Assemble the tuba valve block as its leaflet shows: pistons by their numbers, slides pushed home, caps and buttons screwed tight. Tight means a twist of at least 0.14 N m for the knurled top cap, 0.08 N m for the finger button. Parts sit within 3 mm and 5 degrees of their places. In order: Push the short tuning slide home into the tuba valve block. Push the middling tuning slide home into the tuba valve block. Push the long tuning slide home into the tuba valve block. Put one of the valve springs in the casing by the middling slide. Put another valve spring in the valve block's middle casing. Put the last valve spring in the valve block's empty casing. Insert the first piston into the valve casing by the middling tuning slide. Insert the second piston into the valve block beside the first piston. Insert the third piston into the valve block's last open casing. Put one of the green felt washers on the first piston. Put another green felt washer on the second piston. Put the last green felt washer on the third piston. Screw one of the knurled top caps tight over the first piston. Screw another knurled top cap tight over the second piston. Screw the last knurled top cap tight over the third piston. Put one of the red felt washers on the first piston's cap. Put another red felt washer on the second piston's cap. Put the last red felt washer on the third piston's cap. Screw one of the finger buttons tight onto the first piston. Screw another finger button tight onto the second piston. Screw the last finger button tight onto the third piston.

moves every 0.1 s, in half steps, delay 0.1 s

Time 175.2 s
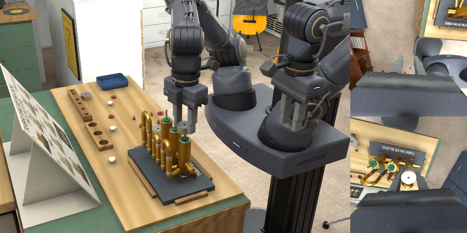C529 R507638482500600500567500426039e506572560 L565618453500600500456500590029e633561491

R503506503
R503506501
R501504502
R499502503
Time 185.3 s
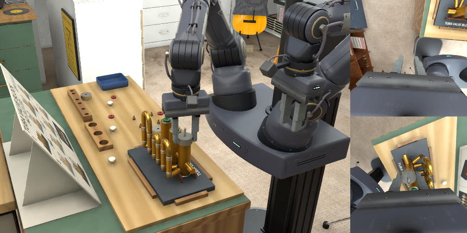C529 R507646482500600500401500488039e517568557 L565618453500600500456500590029e633561491

R502500504500612500500
R502500504500612500500
R502500504500612500500
R502500504500610500500
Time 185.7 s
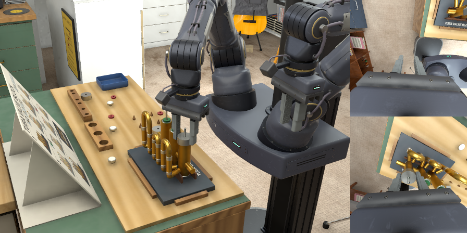C529 R507646482500600500422500563039e524566555 L565618453500600500456500590029e633561491

R502500504500614500500
R502500504500614500500
R502500504500612500500
R502500504500612500500
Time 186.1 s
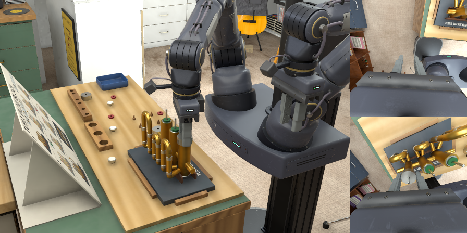C529 R507646482500600500493500600039e530566553 L565618453500600500456500590029e633561491

R502500504500610500500
R502500504500606500500
R502500504500592500500
R502500504500560500500
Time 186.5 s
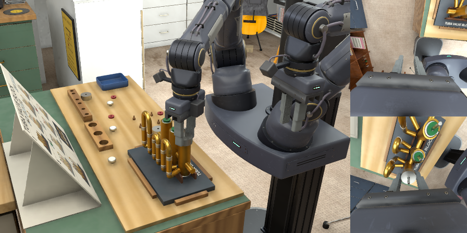C529 R507647482500600500565500576039e537566551 L565618453500600500456500590029e633561491

hold
hold
hold
R502500504500500500510
R502500504500500500507
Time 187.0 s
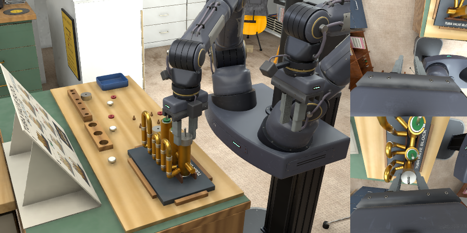C529 R507647482500600500577500563039e539566551 L565618453500600500456500590029e633561491

hold
hold
R501500502500498500500
hold
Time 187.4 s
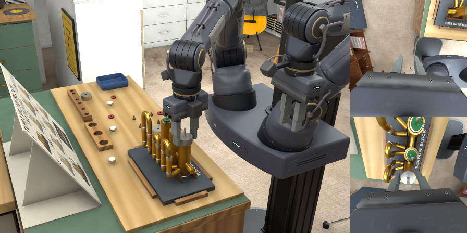C529 R507647482500600500578500563046e539566550 L565618453500600500456500590029e633561491

R499498503500476500500
R500498504500436500500
R499498503500404500500
R501498502500394500500
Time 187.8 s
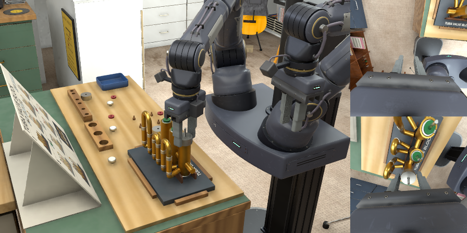C529 R507647482500600500555500583046e537566551 L565618453500600500456500590029e633561491

R501498502500390500500
R502498504500392500500
R502498504500390500500
R501498502500392500500
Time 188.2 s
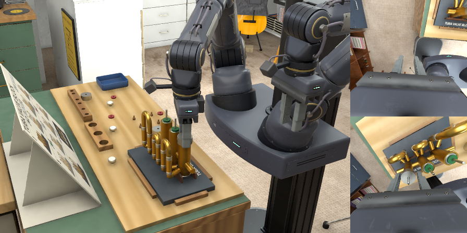C529 R507647482500600500479500598046e530566553 L565618453500600500456500590029e633561491

R501498502500390500500
R501498502500390500500e476502506
R502498504500390500500
R502500504500390500500
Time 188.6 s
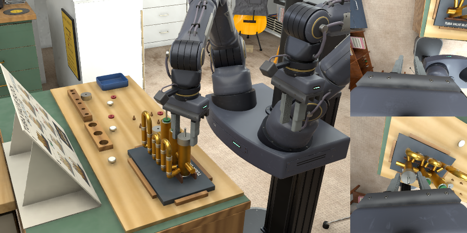C529 R507647482500600500415500553046e524566555 L565618453500600500456500590029e633561491

R502500504500390500500
R501498502500392500500
R499498503500390500500
R499500503500390500500
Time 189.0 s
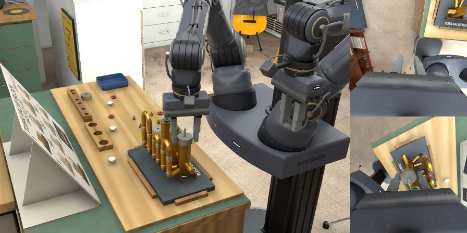C529 R507647482500600500403500476046e518567557 L565618453500600500456500590029e633560491

R502500504500388500500
R502498504500390500500
R502498504500392500500
R501498502500390500500
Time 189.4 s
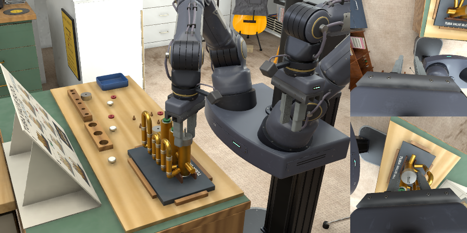C529 R507647482500600500450500413046e512569558 L565618453500600500456500590029e633560491

R501498502500390500500
R501498502500390500500
R501500502500396500500
R502500504500412500500
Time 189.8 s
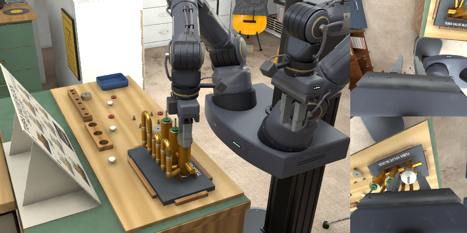C529 R507647482500600500528500404046e507572558 L565618453500600500456500590029e633560491

R502498504498432501500
R502498504497454499500
R501498502500476500485
hold
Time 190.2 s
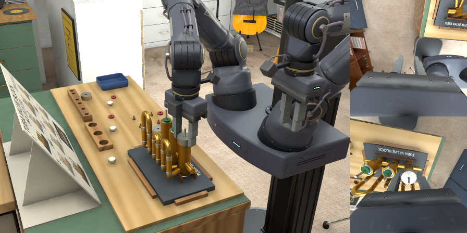C529 R507647482500600500566500425046e504574559 L565618453500600500456500590029e633560491

hold
hold
hold
hold
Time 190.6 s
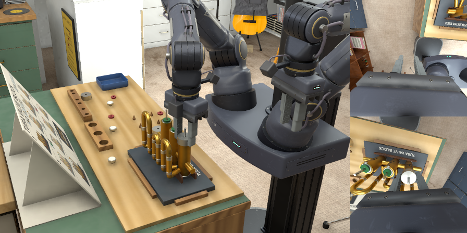C529 R507647482500600500568500426039e504574559 L565618453500600500456500590029e633560491

R501498502500520500500
R501500502500558500500
R501500502498590501500
R502500504500604500500
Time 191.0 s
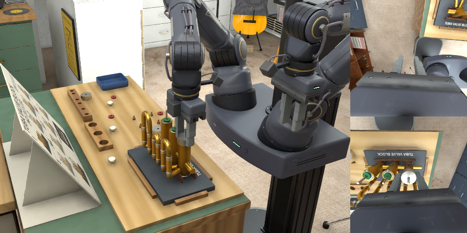C529 R507647482500600500545500411038e505574559 L565618453500600500456500590029e633560491

R500500504500610500500
R500500504500614500500
R500500504500614500500
R500500504500610500500
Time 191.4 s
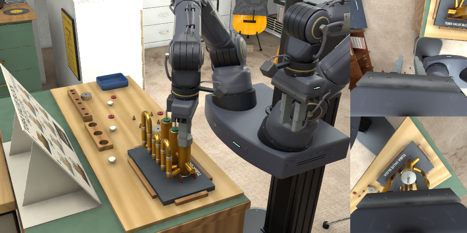C529 R507647482500600500468500405038e510571558 L565618452500600500456500590029e633560491

R500500504500610500500
R500500504500614500500
R500500504501612502500
R500500504501614502500
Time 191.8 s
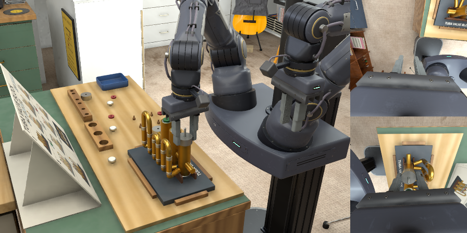C529 R507647482500600500409500458038e515568557 L565618453500600500456500590029e633560491

R502500504500612500500
R502500504500610500500
R502500504500612500500
R502500504500610500500
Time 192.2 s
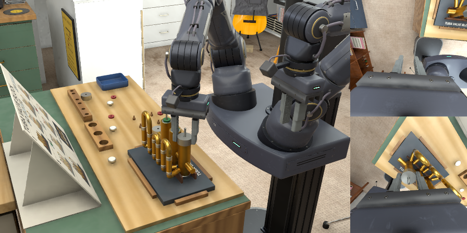C529 R507647482500600500407500538038e521567556 L565618453500600500456500590029e633560491

R502500504500610500500
R502500504500610500500
R502500504500614500500
R502500504500614500500
